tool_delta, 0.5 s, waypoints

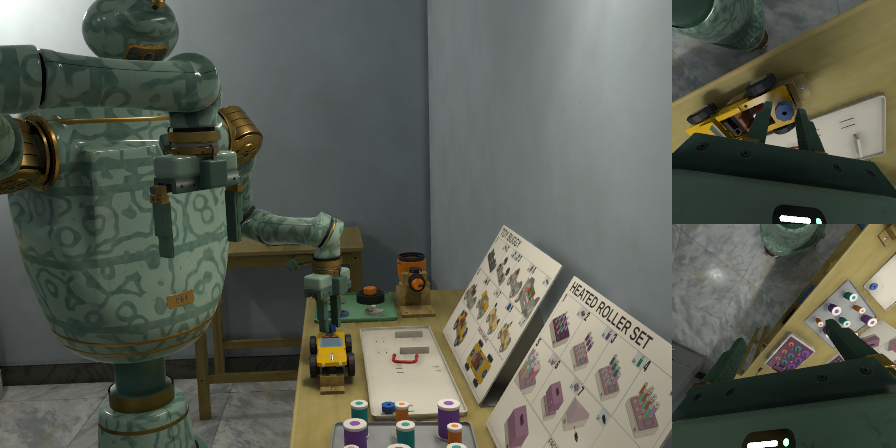R -194 182 941, 0 100 0, 63 0 78, 110. L -32 489 1483, 1 100 -1, 60 0 80, 33. Base. Camera 569, -1 17 98, 100 4 0

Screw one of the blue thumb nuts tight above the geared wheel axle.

R500500500 L500501500499499402500 B500500500
